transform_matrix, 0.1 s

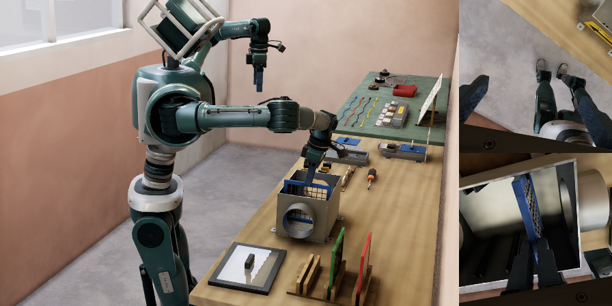R 470 -80 185, -16 11 -98, -39 -92 -4, 7. L 322 257 426, 1 0 -100, 0 -100 0, 110. Base. Camera 125 -1867 870, 5 95 -31, 100 -4 3
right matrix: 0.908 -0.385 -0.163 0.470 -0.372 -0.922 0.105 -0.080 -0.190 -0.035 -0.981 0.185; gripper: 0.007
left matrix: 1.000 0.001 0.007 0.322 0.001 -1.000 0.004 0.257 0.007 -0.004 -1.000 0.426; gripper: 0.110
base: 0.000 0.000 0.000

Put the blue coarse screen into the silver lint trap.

right matrix: 0.908 -0.389 -0.158 0.471 -0.374 -0.920 0.116 -0.080 -0.190 -0.046 -0.981 0.160; gripper: 0.000
left matrix: 1.000 0.001 0.007 0.323 0.001 -1.000 0.004 0.258 0.007 -0.004 -1.000 0.426
